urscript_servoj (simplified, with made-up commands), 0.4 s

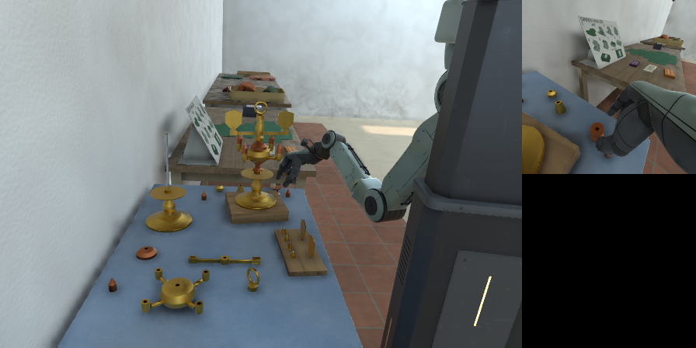R joints -27 25 89 25 -72 11, 611 414 63, -20 46 -86, 89 45 3, 33, tips 19 21 149, 20 92 150, 7 53 90, -13 48 80. Torso joints 569. Base. Camera -787 351 602, 93 10 -35, 13 -99 5
servoj([-0.4650, 0.4280, 1.5482, 0.4337, -1.2622, 0.1972])
rq_move(183)
set_thumb([0.019, 0.021, 0.149])
set_index([0.020, 0.092, 0.150])
set_middle([0.007, 0.053, 0.090])
set_ring([-0.013, 0.048, 0.080])
set_torso([0.569])
set_base([0.000, 0.000, 0.0000])

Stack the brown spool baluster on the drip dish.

servoj([-0.5045, 0.4087, 1.5115, 0.4141, -1.1914, 0.2021])
rq_move(205)
set_thumb([0.019, 0.028, 0.149])
set_index([0.019, 0.085, 0.150])
set_base([0.000, 0.000, 0.0003])
